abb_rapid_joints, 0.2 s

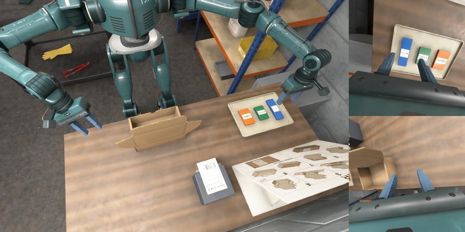R joints 96 65 -92 108 -88 62 -133, 511 -244 996, 38 33 -86, 0 -94 -35, 50. L joints 96 50 -102 33 101 -82 -17, 576 557 960, 14 0 -99, 0 -100 0, 58. Torso joints 373. Base. Camera 841 -37 1623, -43 14 -89, 27 96 2
T_ROB_R: MoveAbsJ [96.0,64.8,-92.1,107.7,-87.8,62.3,-133.0], vmax, fine, tool0;
T_ROB_R: g_MoveTo 50.4;
T_ROB_L: MoveAbsJ [95.9,49.7,-101.6,33.4,100.6,-81.5,-16.8], vmax, fine, tool0;
T_ROB_L: g_MoveTo 58.3;
Set_torso [372.8];
Set_base [0.0,0.0,0.0];

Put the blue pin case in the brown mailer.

T_ROB_R: MoveAbsJ [95.9,64.7,-92.1,107.5,-87.7,62.5,-133.0], vmax, fine, tool0;
T_ROB_L: MoveAbsJ [96.0,49.8,-101.6,33.7,100.5,-81.5,-16.6], vmax, fine, tool0;
Set_base [0.0,-0.1,0.0];
